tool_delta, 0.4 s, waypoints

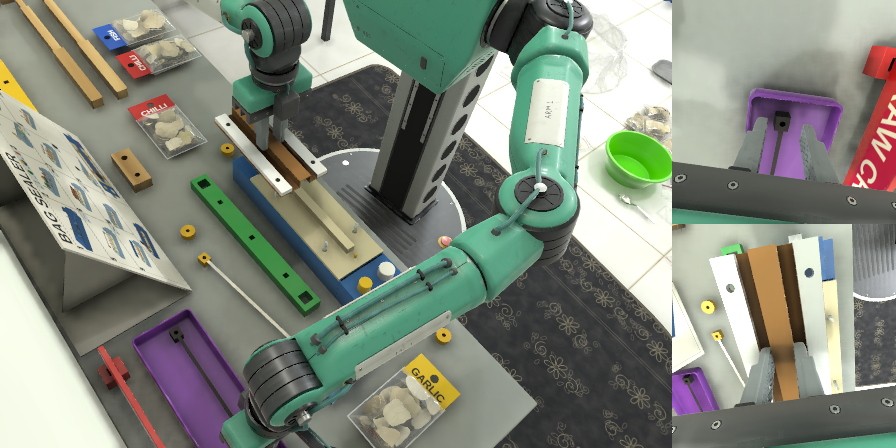R -19 653 643, 0 100 0, 78 0 63, 21. L 0 807 207, -10 99 -8, -77 -13 -62, 34. Base. Camera 854, 11 80 59, 99 -13 0

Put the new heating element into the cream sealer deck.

R500500499500501499479 L461448464501500500501 B500500500
